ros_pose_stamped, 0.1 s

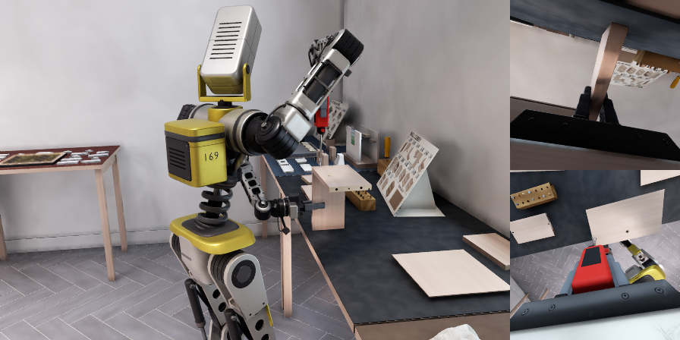R 417 -18 1225, 0 1 -100, -52 -85 -1, 42. L 418 -15 896, 85 -53 3, 53 85 0, 16. Base. Camera -685 -1105 1432, 58 77 -25, 80 -61 -3
right_pose: {position: {x: 0.4169, y: -0.0176, z: 1.2252}, orientation: {x: -0.962, y: 0.273, z: 0.002, w: 0.004}}
right_gripper: {position: 0.0418}
left_pose: {position: {x: 0.4181, y: -0.0149, z: 0.8960}, orientation: {x: 0.193, y: 0.670, z: -0.196, w: 0.689}}
left_gripper: {position: 0.0157}
base: {forward: 0.0000, left: 0.0000, turn_left: 0.000}

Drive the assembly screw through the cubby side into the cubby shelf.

right_pose: {position: {x: 0.4168, y: -0.0175, z: 1.2262}, orientation: {x: -0.962, y: 0.273, z: 0.002, w: 0.004}}
right_gripper: {position: 0.0320}
left_pose: {position: {x: 0.4176, y: -0.0149, z: 0.8952}, orientation: {x: 0.189, y: 0.671, z: -0.200, w: 0.688}}
left_gripper: {position: 0.0000}
base: {forward: -0.0001, left: 0.0000, turn_left: 0.000}
